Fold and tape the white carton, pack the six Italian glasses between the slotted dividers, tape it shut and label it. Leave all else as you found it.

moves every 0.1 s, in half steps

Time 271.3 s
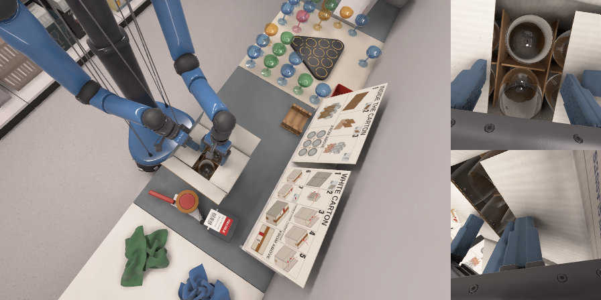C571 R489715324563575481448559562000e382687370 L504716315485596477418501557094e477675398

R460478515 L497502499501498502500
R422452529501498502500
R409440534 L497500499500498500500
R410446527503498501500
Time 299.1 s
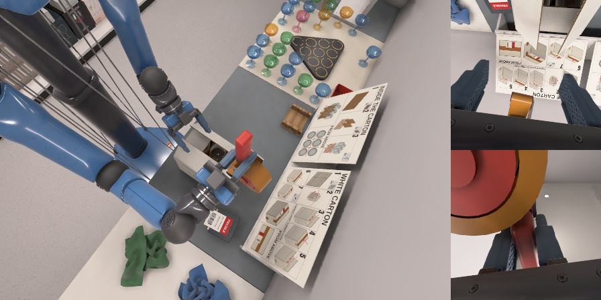C571 R526616291565487574427512567026e429666283 L492668314553570452567500574089e437686391

B504475549
B503481538
B502487525
B501494511
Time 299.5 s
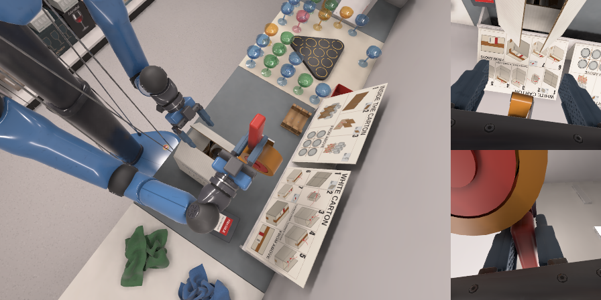C571 R532616300556487582419512558026e437666280 L496668319558570458558500581089e432686388

hold
hold
hold
hold
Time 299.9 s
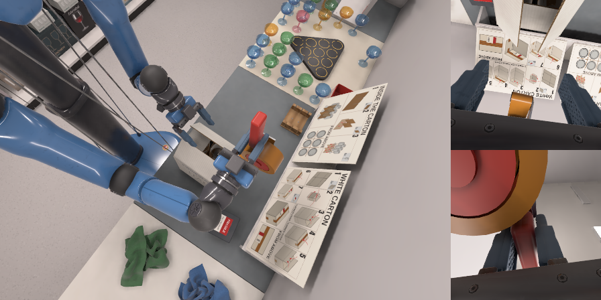C571 R532616301556487582419512557026e437666280 L496668320558570459558500582089e431686388

hold
hold
hold
hold
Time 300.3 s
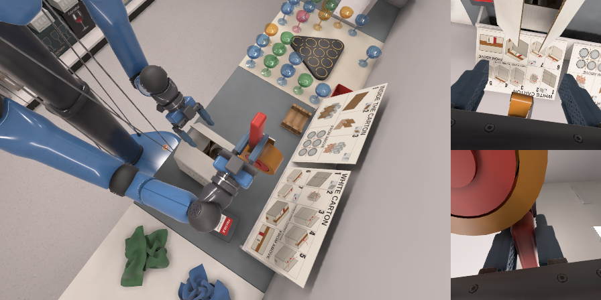C571 R532616301556487582419512557026e437666280 L496668319558570459558500582089e431686388

hold
R499500503 L498502501
R498512501e500514500 L498514501e500514500
R497528499e500532500 L498530501e502532499
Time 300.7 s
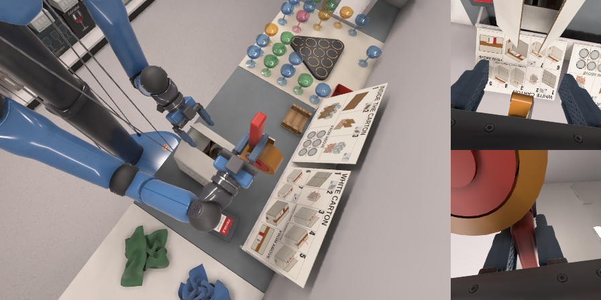C571 R532617301556487582419512557026e437667280 L496669320558570459558500582089e431688388

R497542499e500542500 L500542500e500542500
R500546500e498544501 L500548500e496542505
R501546502e498542501 L498548501e497542506
R499538503e500540500 L498540501e498540501
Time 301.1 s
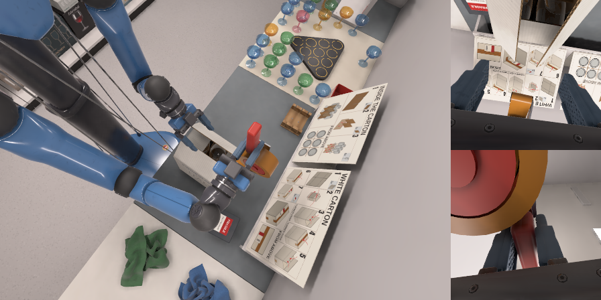C571 R532628301556487582419512557026e436676280 L496680320558570459558500582089e431697389

R496526502e504536498 L498528501e505538493
R496510502e505524497 L498514501e506526490
hold
hold
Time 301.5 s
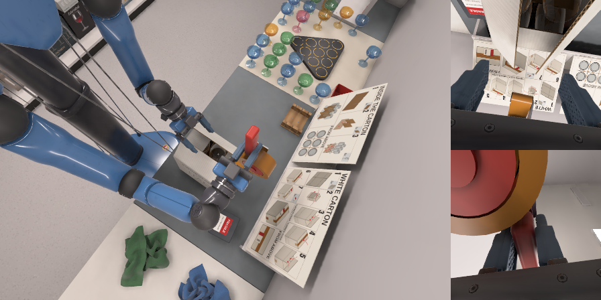C571 R532632301556487582419512557026e437682280 L496684320558570458558500582089e432703388

hold
hold
R531522481502500504500 L504518500502500504500
R562546459503500510500 L512538498506500506500
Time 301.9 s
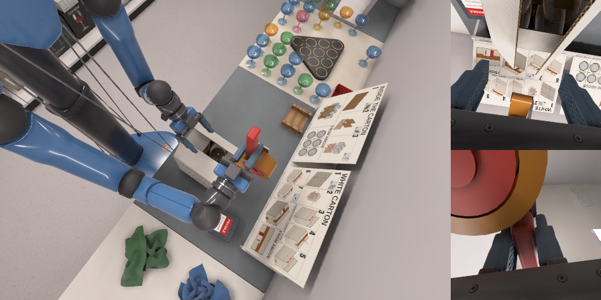C571 R535634300556487582419511557026e438680279 L496685320558571459558500582089e431703388

R572558453504500511500 L518548495507500508500
R567562456503500510500 L515550494507500508486
R550570466503500510500 L508554498508500510500
R530576479503502510500 L500558500506500511466
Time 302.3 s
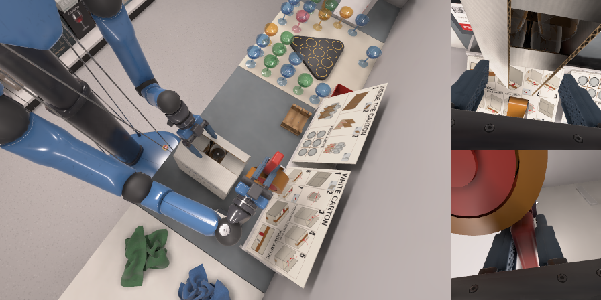C571 R549648290556489582418502557026e445672275 L500697318553577463558500582088e431703390

R515578490504502507500 L496556502506500511500
R505578497503500505500 L496556502508500510469
R504582498503500505500 L498554501508500510500
R505584497503500505500 L498548501505500509495
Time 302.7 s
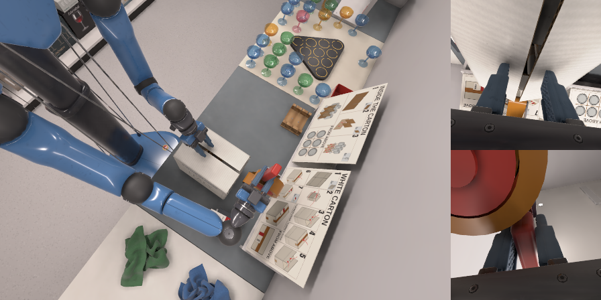C571 R551667289557489581418497557026e445671274 L499709319547582467558500582042e430703391

R505582497504500507500 L498540501504500507500
R504574498503500505500 L499532503
R500546500 L499520503
R500512500499500503500
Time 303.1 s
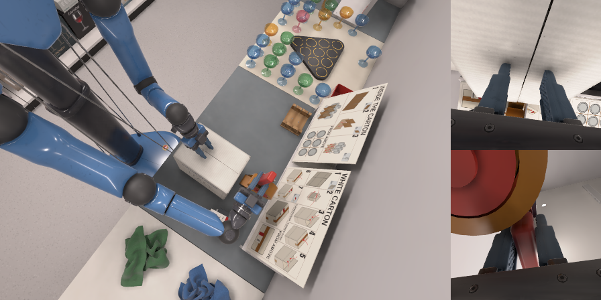C571 R552682288557489581418493557026e449666273 L499713318545583468557500582039e430703392

hold
R502498499500500500500
hold
hold
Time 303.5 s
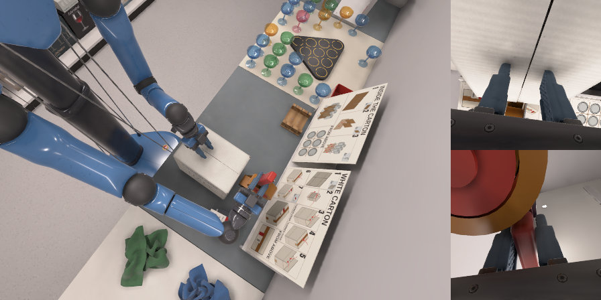C571 R552682288557490581418492557026e448666273 L499713318545583468557500582039e430703393

hold
hold
R503500501
R504500500
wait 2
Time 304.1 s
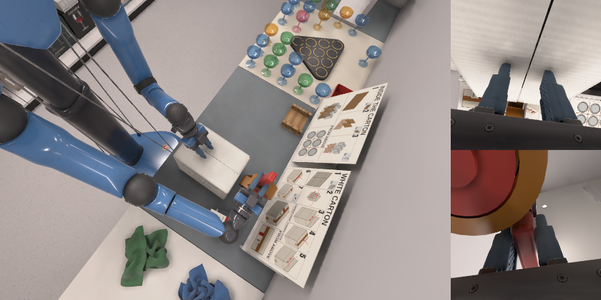C571 R552682288557490581418492557026e449665273 L499713318545583468557500582039e430703393

hold
R487498509
R474498519
R471500523
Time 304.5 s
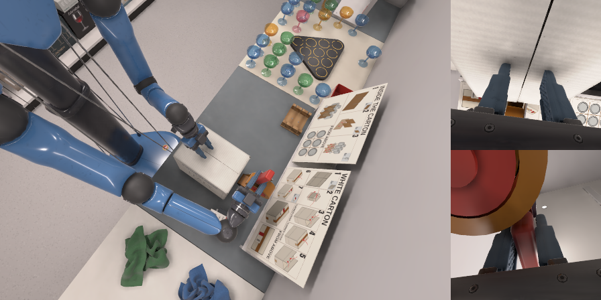C571 R549682290558490581418492557026e444673275 L499713318545583468557500582039e430704392

R477496517
R487486509
R496474505
R501466502
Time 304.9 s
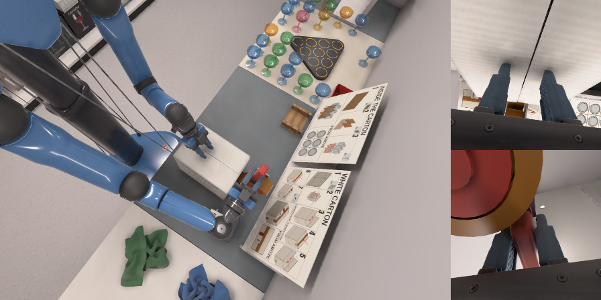C571 R546679292557490581418494557027e440678277 L499713318545583468557500582039e430703392

R501466502
R501466502
R500466500
R502466499
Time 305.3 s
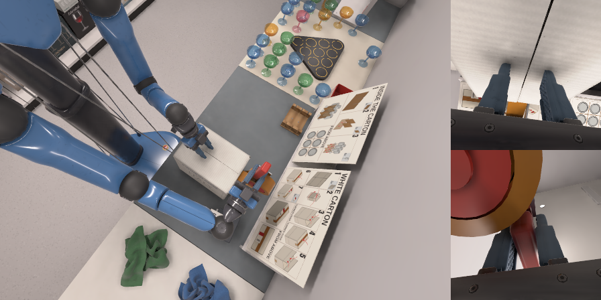C571 R546672292557490581418494557027e440678278 L499713318545583468557500582039e430703392

R502468499501498502500
R492474507499498498500
R483482514497500495500
R476492518
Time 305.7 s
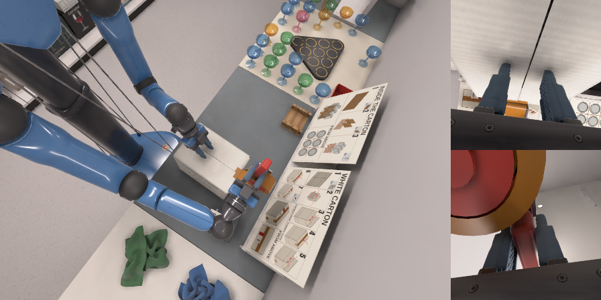C571 R545666293557490582418498557027e439679278 L499713318545583468557500582039e430703392

R472498520502500499500
R471504523500500500500
R470506524501500502500
R464502526503498501500
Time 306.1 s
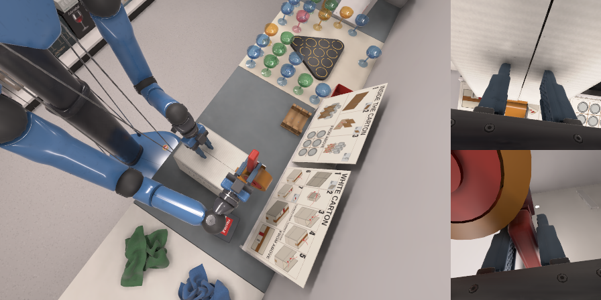C571 R538666298557490582418502557030e433685281 L499713318545583468558500582039e430703392

R458502532502498499500
R455502534500500500500
R455500534501500502500
R455500534501498502500
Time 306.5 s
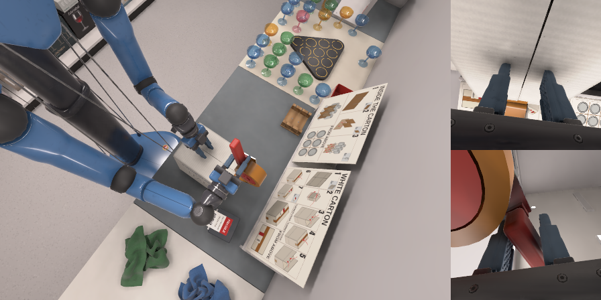C571 R529665304557490582418506557035e424692286 L499713318545583468558500582039e430703392

R455502534501498502500
R455504534503500501500
R460506531503500501500 L499512503502500504497
R478506519 L502494508499502510500
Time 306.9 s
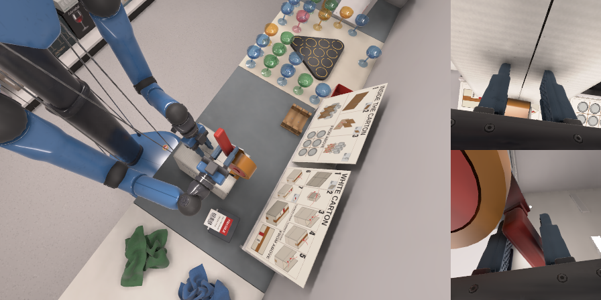C571 R519664311556490582418509557036e416697291 L499713318545583468558500582039e430703392

R494506506 L504476516492502518490
L511476519483502523500
L510488522480504525492
L509498525480504527500
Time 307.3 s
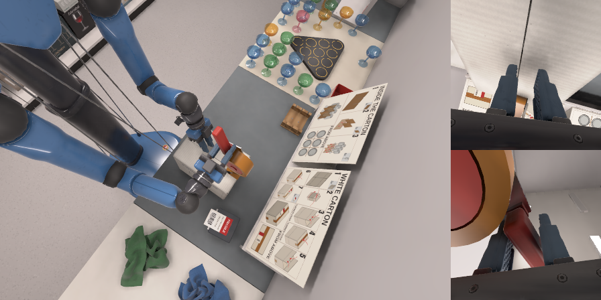C571 R518664312556489582418509557034e415697291 L501710323531585458558519579023e433703393

L509498525480504527493
L510498522479504528500
L508498523479504528494
L509498525480504527500
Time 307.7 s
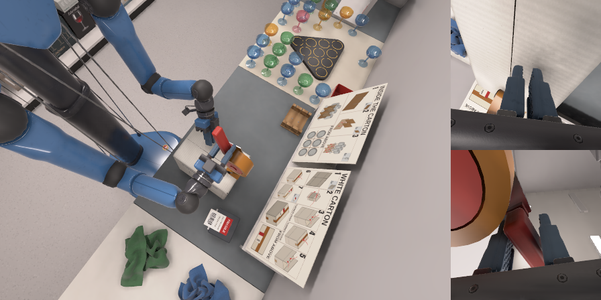C571 R518664312556489582418509557034e415697291 L502709328511582443554543573010e436703395

L509498525480504527497
L511496524479504528500
L511498524480504525495
L509508520482502521500
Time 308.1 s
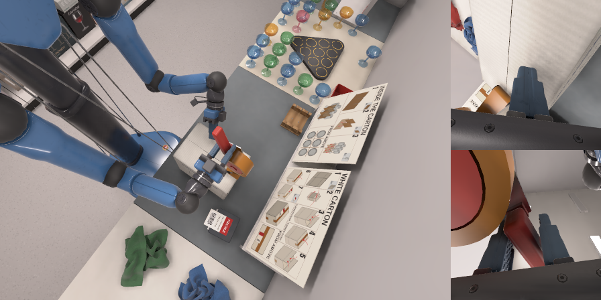C571 R518664312556489582418509557034e415697291 L504709334494572431545564563000e441702398

L506518515486502517500
L503528510494502510500
R498508501501500502500 L501532502
R481508515496500497500 L502522499
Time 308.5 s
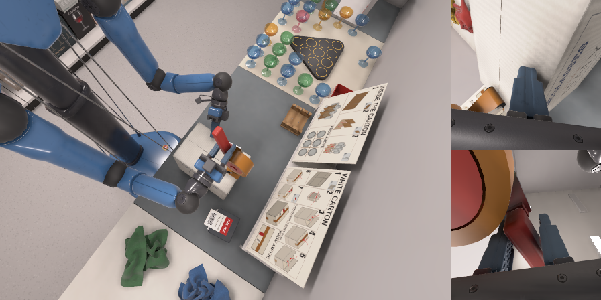C571 R517664312556489582418510557034e415697291 L505713336487566426540571557000e441702399

R461508528493500492500
R454508532492500490500
R458510532492500490500
R477510520
